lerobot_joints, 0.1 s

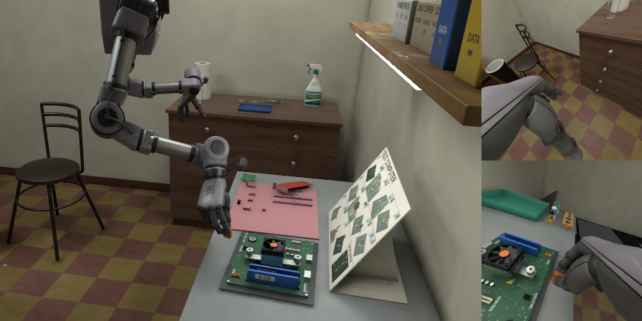R joints -21 29 95 -13 -79 133, 294 -568 96, 31 -14 -94, -40 -92 0, 3, tips 15 39 124, 21 57 126, 5 57 125, -12 43 56, -28 40 51. L joints -29 -2 123 -27 -100 139, 219 359 139, 39 2 -92, 69 -67 27, 96, tips 15 12 123, 26 -105 124, 5 -106 125, -16 -106 122, -40 -102 103. Torso joints 618. Base. Camera 193 -1576 713, 12 92 -38, 99 -11 4
{"right_j1.pos": -20.9, "right_j2.pos": 29.5, "right_j3.pos": 94.8, "right_j4.pos": -13.5, "right_j5.pos": -78.9, "right_j6.pos": 133.3, "right_grip.pos": 3, "right_thumb_x.pos": 15.0, "right_thumb_y.pos": 38.9, "right_thumb_z.pos": 124.4, "right_index_x.pos": 21.3, "right_index_y.pos": 57.2, "right_index_z.pos": 125.5, "right_middle_x.pos": 5.0, "right_middle_y.pos": 56.8, "right_middle_z.pos": 124.9, "right_ring_x.pos": -11.8, "right_ring_y.pos": 42.7, "right_ring_z.pos": 55.5, "right_little_x.pos": -27.7, "right_little_y.pos": 39.9, "right_little_z.pos": 50.8, "left_j1.pos": -29.1, "left_j2.pos": -1.7, "left_j3.pos": 123.2, "left_j4.pos": -26.9, "left_j5.pos": -99.5, "left_j6.pos": 139.5, "left_grip.pos": 100, "left_thumb_x.pos": 15.0, "left_thumb_y.pos": 12.0, "left_thumb_z.pos": 123.1, "left_index_x.pos": 25.9, "left_index_y.pos": -105.4, "left_index_z.pos": 124.4, "left_middle_x.pos": 5.0, "left_middle_y.pos": -106.2, "left_middle_z.pos": 125.3, "left_ring_x.pos": -16.1, "left_ring_y.pos": -106.4, "left_ring_z.pos": 121.7, "left_little_x.pos": -39.7, "left_little_y.pos": -102.0, "left_little_z.pos": 103.2, "t1.pos": 617.6, "forward.pos": 0.0, "left.pos": 0.0, "turn_left.pos": 0.0}

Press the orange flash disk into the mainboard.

{"right_j1.pos": -19.6, "right_j2.pos": 37.1, "right_j3.pos": 85.4, "right_j4.pos": -6.5, "right_j5.pos": -68.5, "right_j6.pos": 132.1, "right_grip.pos": 0, "right_thumb_x.pos": 17.0, "right_thumb_y.pos": 54.0, "right_thumb_z.pos": 118.9, "right_index_x.pos": 20.4, "right_index_y.pos": 48.6, "right_index_z.pos": 122.6, "right_middle_x.pos": 5.0, "right_middle_y.pos": 50.7, "right_middle_z.pos": 122.1, "right_ring_x.pos": -11.5, "right_ring_y.pos": 41.9, "right_ring_z.pos": 56.1, "right_little_x.pos": -27.2, "right_little_y.pos": 39.1, "right_little_z.pos": 51.4, "left_j1.pos": -29.0, "left_j2.pos": -1.7, "left_j3.pos": 123.2, "left_j4.pos": -27.0, "left_j5.pos": -99.6, "left_j6.pos": 139.5, "left_grip.pos": 100, "left_thumb_x.pos": 15.0, "left_thumb_y.pos": 11.9, "left_thumb_z.pos": 123.1, "left_index_x.pos": 25.9, "left_index_y.pos": -105.4, "left_index_z.pos": 124.4, "left_middle_x.pos": 5.0, "left_middle_y.pos": -106.2, "left_middle_z.pos": 125.3, "left_ring_x.pos": -16.1, "left_ring_y.pos": -106.4, "left_ring_z.pos": 121.6, "left_little_x.pos": -39.7, "left_little_y.pos": -102.0, "left_little_z.pos": 103.2, "t1.pos": 617.5, "forward.pos": 0.0, "left.pos": 0.1, "turn_left.pos": 0.0}
